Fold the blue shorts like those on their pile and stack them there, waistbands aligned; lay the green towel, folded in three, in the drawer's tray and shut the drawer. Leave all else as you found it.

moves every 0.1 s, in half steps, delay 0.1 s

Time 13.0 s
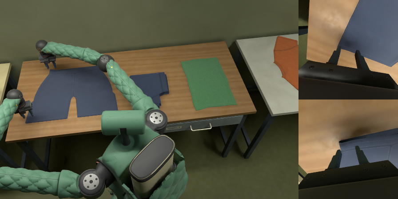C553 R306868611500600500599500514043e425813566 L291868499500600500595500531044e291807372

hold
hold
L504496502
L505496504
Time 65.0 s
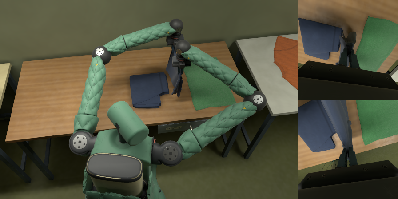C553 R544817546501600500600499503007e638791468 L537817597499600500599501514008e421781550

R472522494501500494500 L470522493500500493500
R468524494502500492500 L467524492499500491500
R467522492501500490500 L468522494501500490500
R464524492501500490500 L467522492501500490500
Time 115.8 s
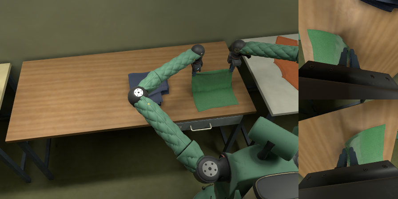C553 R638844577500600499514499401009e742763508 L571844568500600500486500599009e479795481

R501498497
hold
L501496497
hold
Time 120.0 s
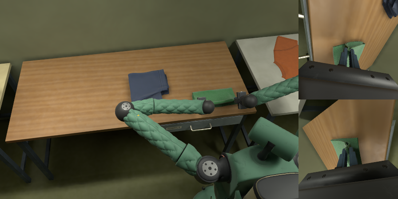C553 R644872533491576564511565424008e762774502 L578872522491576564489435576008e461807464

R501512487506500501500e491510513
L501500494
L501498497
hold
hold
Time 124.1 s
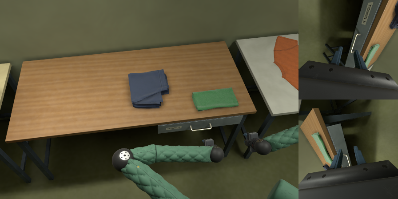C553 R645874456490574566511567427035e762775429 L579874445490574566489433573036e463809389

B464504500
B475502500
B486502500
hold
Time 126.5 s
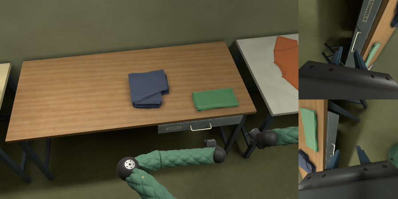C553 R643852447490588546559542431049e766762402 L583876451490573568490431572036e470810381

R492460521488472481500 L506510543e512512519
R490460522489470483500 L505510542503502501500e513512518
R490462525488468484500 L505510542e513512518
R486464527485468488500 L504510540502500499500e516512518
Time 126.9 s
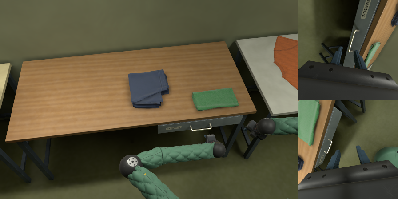C553 R641844452494593535577527442049e763759402 L584879460490572569490430571036e473812384

R486466530487466491500 L504510540502500499500
R487466532487466491500e478510525 L501512539
R487468532487466491500e474510526 L503516538
R484470531487468494500e469512529 L502518534
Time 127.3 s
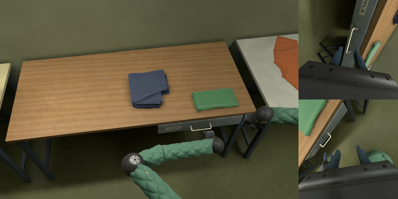C553 R639838459494597525591516461049e760760405 L585882469490571570490430570036e476813387

R483472534487468494500 L502522534
R485472536489470493500 L501522532
R485476536489470493500 L500524531
R483476534489472493500 L501524528
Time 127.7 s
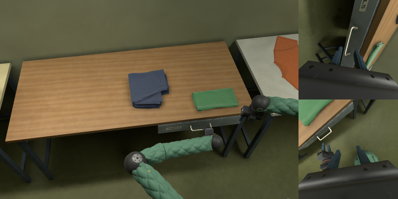C553 R635832466494599514598508481049e754761409 L585887477490571570490430571036e478816390

R486478535491472494500 L501526528
R487482532491474494500 L500524523
R488482529492476495500e457510529 L499522522
R488484529492478495500 L500522519
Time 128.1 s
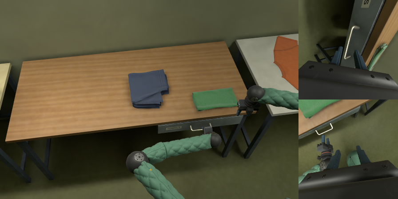C553 R632828474497600505600503501049e748763415 L585892483490571570490430570036e480820393

R488486526492480495500 L500520519
R493492516 L499512510
R498496504499496498500 Le510500508
hold
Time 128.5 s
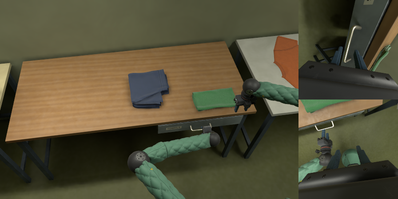C553 R630826479500600500599500514049e741764418 L585897487490571570490430570036e482822394

hold
hold
hold
L500504507
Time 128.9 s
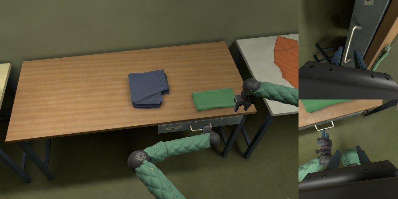C553 R630826479500600500599500514049e741764418 L585897486490571570490430570036e482821394

L499510513
L499516517
L499518517503500501500
L497518518
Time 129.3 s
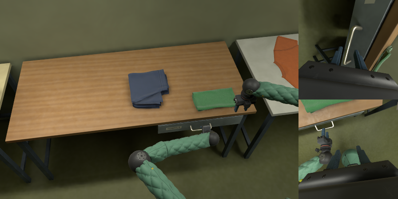C553 R630826479500600500599500514049e741764418 L585899488490571570490430570036e483823395

L497520518
L499518517
L500514514
L500506507
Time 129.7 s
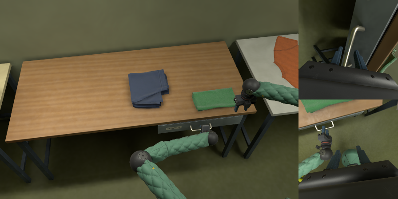C553 R630826479500600500599500514049e741764418 L584903492490570570490429570036e484826396

L501500502
hold
L499496498500500500464
hold
hold
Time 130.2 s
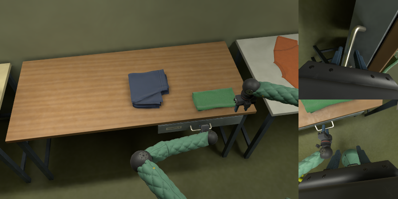C553 R630826479500600500599500514049e741764418 L584905494490570570490429570036e485827397

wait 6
L502498496
L503498493
L503498489
L504498483
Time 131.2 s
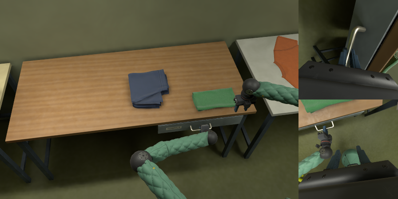C553 R630826479500600500599500514049e741764418 L584905494490570570490429570012e484827397

L503498479
L506498475
L506498472
L506498468
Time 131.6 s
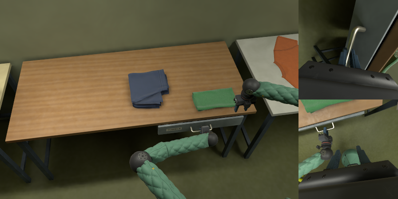C553 R630826479500600500599500514049e741764418 L584905491490570571490429569012e484827396

L506498461
L507498455
L509498450
L509498447
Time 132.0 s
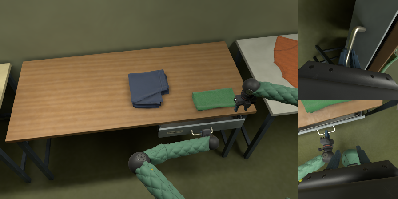C553 R630826479500600500599500514049e741764418 L585905485490570571490429569012e482828394

L512498443
L511498441
L511498439
L511498439
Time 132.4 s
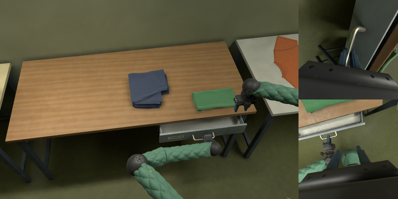C553 R630826479500600500599500514049e741764418 L586905474490570571490428569012e480829392

L511498441
L511498441
L512498440
L511498439
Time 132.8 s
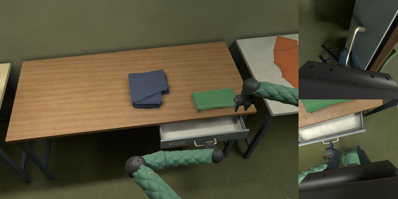C553 R630826479500600500599500514049e741764418 L588905463490570571490428569012e478831391

L513498438
L512498440
L513498442
L512498448
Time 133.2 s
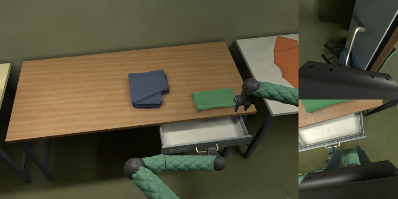C553 R630826479500600500599500514049e741764418 L589905453490570571490428569012e476833389

L511498450
L510498456
L511498460
L509498466
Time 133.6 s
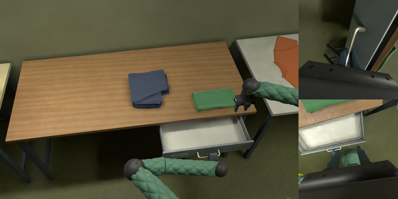C553 R630826479500600500599500514049e741764418 L590905443489570571490428569012e476835389

L507498474
L507498484
hold
hold
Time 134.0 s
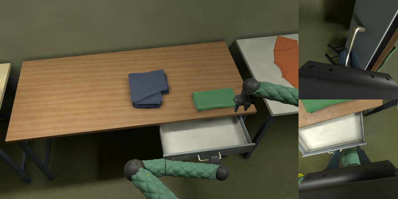C553 R630826479500600500599500514049e741764418 L591905438489570571490428569012e476836389

L506498494
hold
L506498491
L507498489
L507498484
L508498483
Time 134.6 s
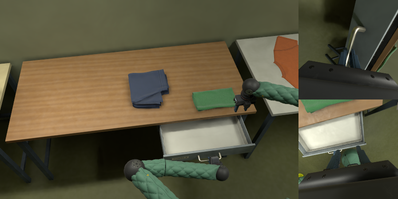C553 R630826479500600500599500514049e741764418 L591905437490570571490429569012e476836389

L507498481
L508498483
L507498484
L507498484
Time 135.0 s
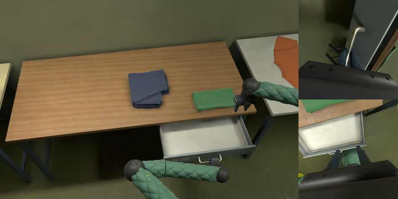C553 R630826479500600500599500514049e741764418 L592905435490570571490429569012e476837389

L508498483
L507498481
L507498481
L508498483
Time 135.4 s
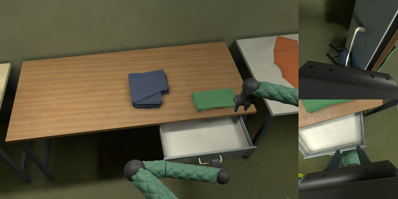C553 R630826479500600500599500514049e741764418 L592905432490570571490429569012e476837389

L508498483
L508498483
L507498481e501500502
L507498481e502496503
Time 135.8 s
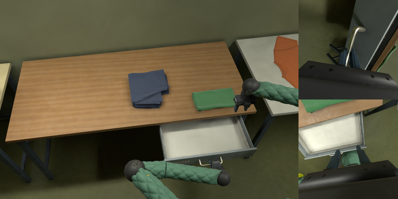C553 R630826479500600500599500514049e741764418 L592905430490570571490429569012e476838389

L508498483e501504502
L508498483e501504502
L508498483e501504502
L507498481
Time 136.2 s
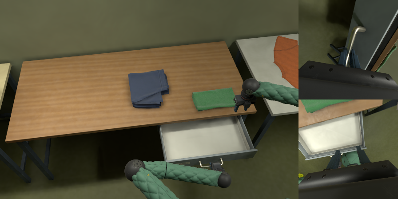C553 R630826479500600500599500514049e741764418 L593905427490570571490429569012e477838389

L507498481
L508498483
L508498483
L508498483
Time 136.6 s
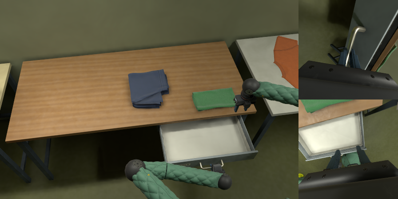C553 R630826479500600500599500514049e741764418 L593905425490570571490429569012e477838389

L507498484
hold
hold
hold
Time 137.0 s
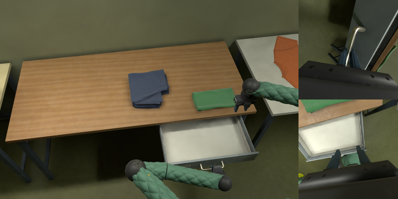C553 R630826479500600500599500514049e741764418 L593905423490570571490429569012e477839390

L502498499500500500500
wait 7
L502498499500500500518
hold
hold
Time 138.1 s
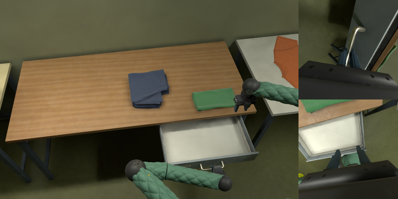C553 R630826479500600500599500514049e741764418 L593905423489570571490429569012e477839390

hold
L499496498500500500516
hold
hold
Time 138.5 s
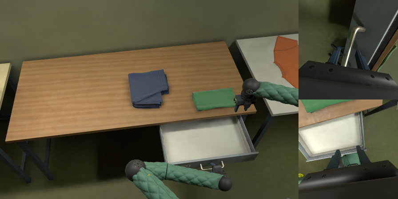C553 R630826479500600500599500514049e741764418 L593905423490570570490429570046e477839390

hold
L502496496
L505486492494500499500
L508474486486502497500
L506466487485502498500
L504464491483502499500
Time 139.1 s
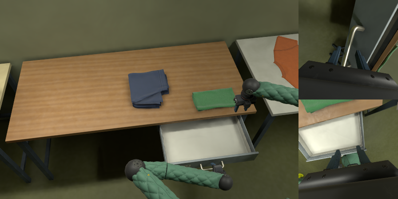C553 R630826479500600500599500514049e741764418 L594903422491573567490432573046e477837389

L502460496483502499500
L501460497483502499500
Re489508509 L501458497483502499500e490462492
L501456497481504500500
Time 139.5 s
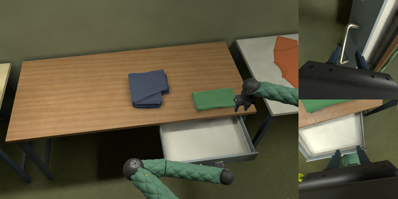C553 R630826479500600500599500514049e741764418 L594895420492581558490441580046e475830388

L502456499482506502500
L500456500482508502500
L500456504485512502500
L500456507486516504500
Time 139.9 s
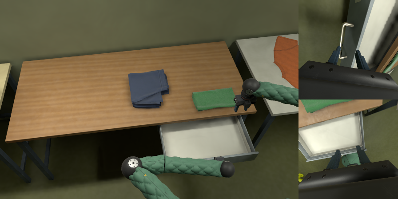C553 R630826479500600500599500514049e741764418 L594888420494587549493451587046e474822386

L499454513486516504500
L501454516486516504500e499470494
L499454522486518504500e501468494
R503498501 L499454524484518505500
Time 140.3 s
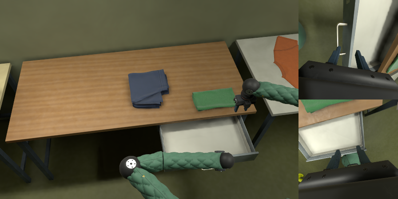C553 R630826479500600500599500514049e741764418 L594878423496592539505461592046e472815384

R503502508 L496454528484518505500
R503506517 L499458529484518505500
R505510523 L499462532484518505500
R506510525 L498462534484518505510
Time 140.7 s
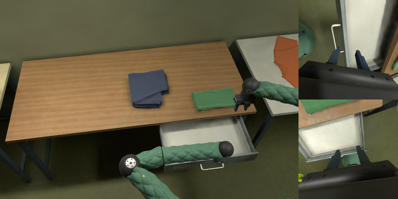C553 R630827480500600500599500514049e741765419 L593870428498595530517471594046e473809384

R507510526 L496466535486520504500
R505510527 L496468538489522505500
R505512527 L496468543492522503500
R505512530500500500506 L496468550494524501500e515492512
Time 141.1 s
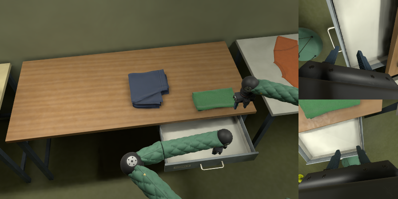C553 R631829486500600500599500514049e740767421 L592863436498598520531482593056e475807385

R506512532 L495470555494524501500
R507512533e478518518 L494470558494524501500
R507514533e478518518 L494470563492524503500
R507514533e477520519 L494472565492524503500
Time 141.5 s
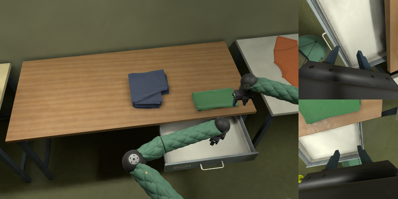C553 R632833494500600499599500514055e738770423 L591856448500599514549488586056e477804387

R508516535 L494472570494526501500
R509514537 L492476571494524501500
R507514538 L492476574494524501500
R507516538 L493478573494524501500
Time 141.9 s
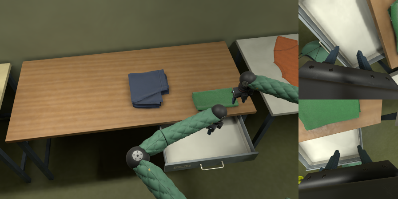C553 R633837502500600499599500514055e735773426 L589851463501600508563493577056e482804392

R507516538 L492480574494524501500
R507516538 L491484572495524503500
R507516538 L492488571495524503500e547504537
R507516538 L494490565494522501500e548500536
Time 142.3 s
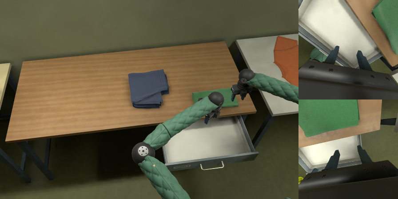C553 R635840509500600499599500514055e732777428 L588848477501600503574497567056e489804398

R507514538 L494492565496522500500
R507516538e465524520 L493496564498522501500
R506516536 L492500562501520502500
R506514536 L492500562501518502500
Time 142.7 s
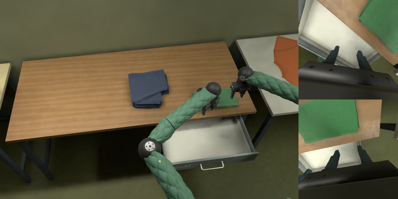C553 R636845519500600499599500514055e728780431 L586847493500600499586501552056e497804403

R508514535 L493502561502518499500
R508514535 L495506560502518499500
R507514533 L494508558500516500500
R504512533 L494508558501516502500
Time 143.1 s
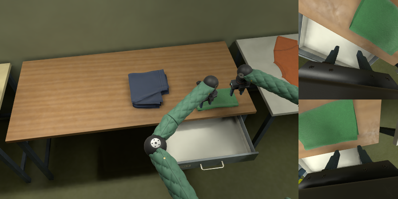C553 R638848527500600499599500514055e725783433 L584848506500600499592500540056e504805408

R506512532 L493508554503516501500
R505512530 L493508554503516501500
R504510528 L494510551500516500500
R504510526 L495512548500514500500
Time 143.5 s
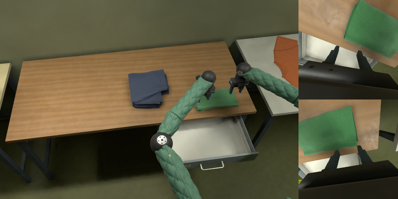C553 R639852534500600499599500514055e720787436 L583851518500600499596501529056e512807413

R506512525 L495512545502514499500
R506510525 L495512545503514501500
R503508524 L495512545503512501500
R503506520 L496512538501510502500
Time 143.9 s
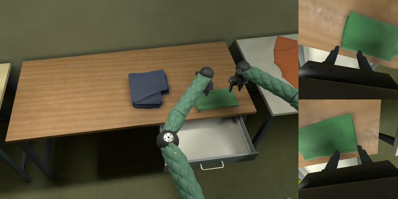C553 R640855540500600499599500514055e717791438 L582854529500600499598500519056e521809417

L497506521500506500500
R501498502
L498494497
hold
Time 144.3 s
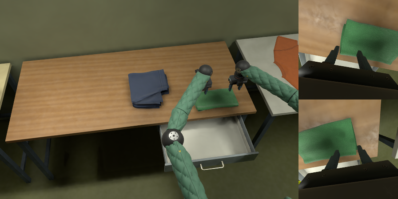C553 R640856543500600499599500514055e714792438 L581856534500600499599501514056e526810419

hold
R499500498500500500492 L501500497500500500492
R498510497 L502512499
R497522495e475522509 L503524498
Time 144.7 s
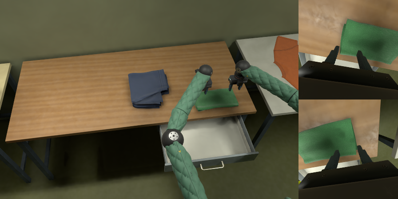C553 R640856543500600500599500514055e714792439 L581856534500600499599501514056e526810419

R499534494e477530512 L504534495
R499538494 L504538495
R496542493 L504542495502502499500
R496544493502500499500 L505546497
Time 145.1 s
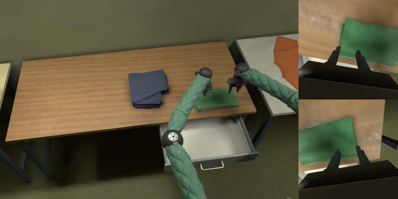C553 R640863542500600499599500514047e715794439 L582863534500600499599501514048e526814420

R496544493 L502546496
R499542494 L505544497
R497536495 L504536495
R499528494 L504528495
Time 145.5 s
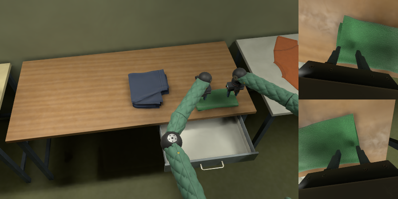C553 R639873542500600500599500514047e715799440 L583873534500600500599500513048e525819420

R499516494 L502516496
hold
hold
R499496498
